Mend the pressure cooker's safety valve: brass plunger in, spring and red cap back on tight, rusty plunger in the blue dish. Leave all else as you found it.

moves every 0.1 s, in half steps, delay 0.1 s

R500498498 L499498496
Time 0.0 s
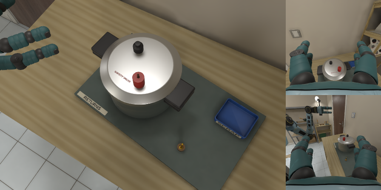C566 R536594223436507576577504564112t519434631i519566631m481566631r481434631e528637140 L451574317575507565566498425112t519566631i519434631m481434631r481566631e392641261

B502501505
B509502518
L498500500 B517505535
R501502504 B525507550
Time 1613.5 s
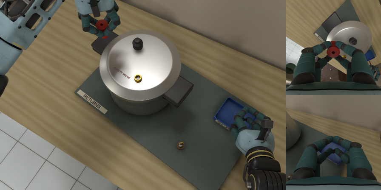C566 R563670309510549587599500488000t519494631i519507631m481509631r481491631e544640185 L467630356500600500598500521008t519512630i519487630m481494631r481508630e421593297

Li504512495m502508497r503495498
Li504512495m502508497r503495498
R496498498 Li504512495m502508497r503495498
R496498500 Li504512495m502508496r503495498
R496498500 Li504512495m502508496r503495498
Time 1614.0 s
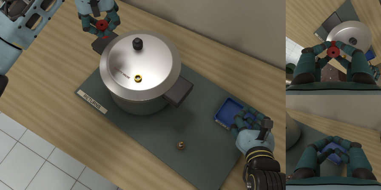C566 R563670309510549587599500488000t519494631i519507631m481509631r481491631e544640185 L467630356500600500598500521008t519512630i519487630m481494631r481508630e421593297

Li504512495m502508496r503495498
Li504512495m502508496r503495498
Li504512495m502508496r503495498
Li504512495m502508496r503495498
Li504512495m502508497r503495498
R499506508 Li504512495m502508497r503495498
R500514522 Li504512495m502508497r503495498
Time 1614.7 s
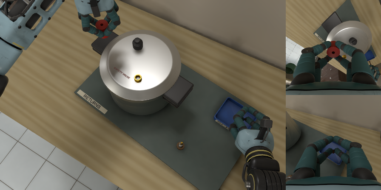C566 R562670309510549587599500488000t519494631i519507631m481509631r481491631e543640186 L467630356500600500598500521008t519512630i519487630m481494631r481508630e421593297

R504530545 Li504512495m502508496r503495498
R506544561 Li504512495m502508496r503495498
R505554557 Li504512495m502508496r503495498
R502558538 Li504512495m502508496r503495498
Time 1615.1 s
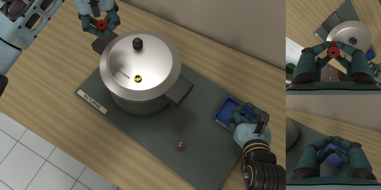C566 R563675316510549587599500489000t519494631i519507631m481509631r481491631e541637196 L467630356500600500598500521008t519512630i519487630m481494631r481508630e421593297

R501548512 Li504512495m502508496r503495498
R499536492 Li504512495m502508496r503495498
R498522478 Li504512495m502508497r503495498
R495518473 Li504512495m502508497r503495498
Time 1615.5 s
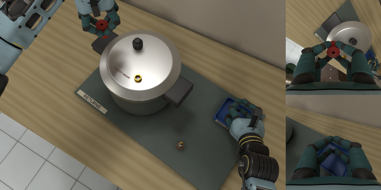C566 R564683319510549587599500488000t519494631i519507631m481509631r481491631e540637199 L467630356500600500598500521008t519512630i519487630m481494631r481508630e421593297

R495516471 Li504512495m502508497r503495498
R496516476 Li504512495m502508496r503495498
R498512482t500499500i500500499m500498499r500502499 Li504512495m502508496r503495498
Rt500493500i500506500m500504500r500496500 Li504512495m502508496r503495498
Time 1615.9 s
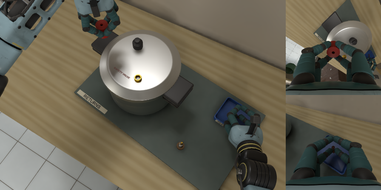C566 R563686315510549587599500488000t519494631i519507631m481510631r481491631e540639195 L467630356500600500598500521008t519512630i519487630m481494631r481508630e421593297

Rt500489500i500511500m500508500r500492500 Li504512495m502508496r503495498
Rt500490500i500511501m500508500r500492500 Li504512495m502508496r503495498
Li504512495m502508496r503495498
Rt500498500i500503500 Li504512495m502508497r503495498
